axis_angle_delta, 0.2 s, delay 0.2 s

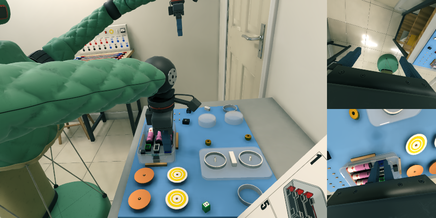R 691 -240 39, 0 0 -100, -4 -100 0, 14. L 762 340 258, 0 0 -100, 0 -100 0, 110. Base. Camera 738 -693 402, -9 87 -48, 99 4 -11

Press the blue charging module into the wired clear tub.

right position: 0.2 -0.4 2.7; rotation: -0.01 0.12 0.99 3.7; gripper: 2.5
left position: 0.1 -0.1 0.0; rotation: -0.39 0.92 -0.07 0.1
base: 0.0 0.0 0.0
